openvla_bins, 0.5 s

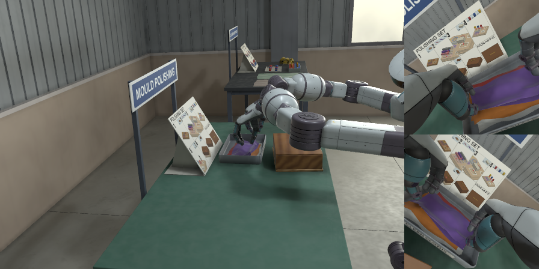R 276 -30 2073, 6 95 32, -99 1 14, 13, tips 21 41 153, 30 75 154, 5 75 155. L 213 29 1903, 5 95 32, 99 -1 -15, 24, tips 22 -36 153, 30 -80 155, 6 -80 155. Base. Camera 733, -6 -95 -31

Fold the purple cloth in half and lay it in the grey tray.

127 104 123 128 128 128 28 128 128 128 128 128 128 128 128 128 126 105 120 128 128 128 52 128 128 128 128 128 128 128 128 128 128 128 128
